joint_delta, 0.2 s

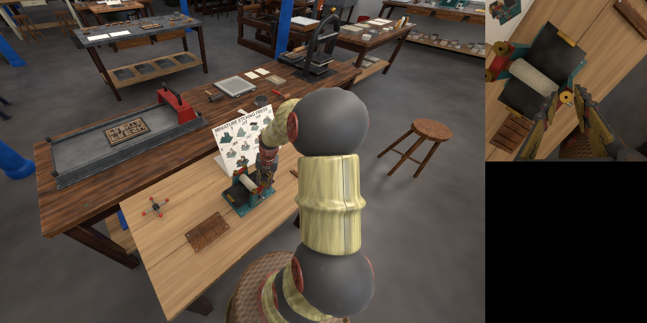R joints 24 1 34 105 0 40 -165, 454 -190 155, -1 0 -100, -63 -78 1, 33. Torso joints 269. Base. Head -29 48. Camera 45 152 898, 58 -32 -75, -48 -88 0

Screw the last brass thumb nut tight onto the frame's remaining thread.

R500500500500500500501467 B500500500
